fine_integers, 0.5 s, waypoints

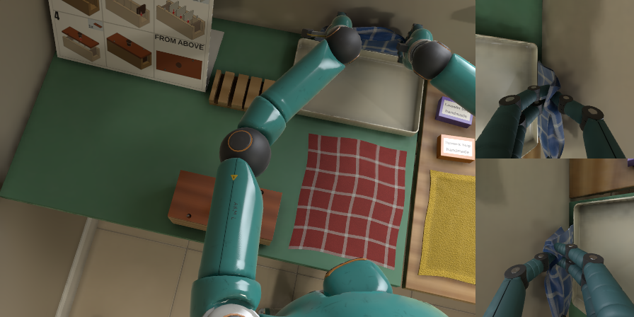R 739 -133 145, 65 -9 -75, -74 10 -66, 0, tips 0 -7 146, 12 6 147, -12 7 148. L 759 39 143, 65 -8 -75, 75 -9 66, 0, tips 0 3 144, 12 -11 145, -12 -8 147. Base. Camera 95 217 1121, 31 3 -95, 9 -100 -1
73857,-13341,14499,-16919,19345,-7281,0,0,-667,14629,1151,627,14697,-1152,708,14812,75922,3945,14325,18986,16737,6294,0,0,257,14429,1152,-1054,14483,-1152,-850,14686,0,0,0

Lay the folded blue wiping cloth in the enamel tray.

67564,-12452,7251,-18269,20814,-5265,0,0,1236,13594,1151,-793,14039,-1152,-923,13987,69815,4813,7240,20536,18130,4518,40,0,-1134,13699,1152,-368,14218,-1151,573,14141,12,15,0
